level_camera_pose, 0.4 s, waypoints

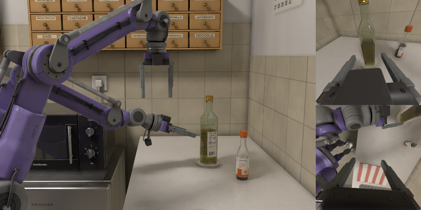R -5 131 1098, 0 100 0, 100 0 10, 80. L 120 315 1306, 88 34 34, 36 0 -93, 80. Camera 466, 0 15 99, 100 1 0
R499533525500600500600500510080 L530579577588534534536500407080

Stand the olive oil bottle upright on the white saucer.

R499533525500600500600500509080 L529579576588534534536500407080
